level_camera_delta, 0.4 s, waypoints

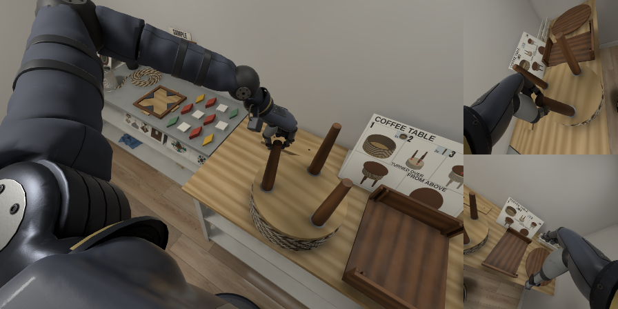R 478 190 54, 0 100 0, 60 0 80, 96, tips 15 -12 123, 21 106 124, 4 106 125, -13 107 122, -28 104 102. L 129 472 406, 0 100 1, -100 0 -4, 11, tips 17 -29 124, 15 -64 126, 6 -45 62, -10 -42 56, -22 -41 51. Base. Head 37 52. Camera 1641, 0 78 62, 100 0 0

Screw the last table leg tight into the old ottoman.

R499500501t500500500 L500500500499557500489t502467485i506534484m500500500r500498499l500499499 B500500500 E500500
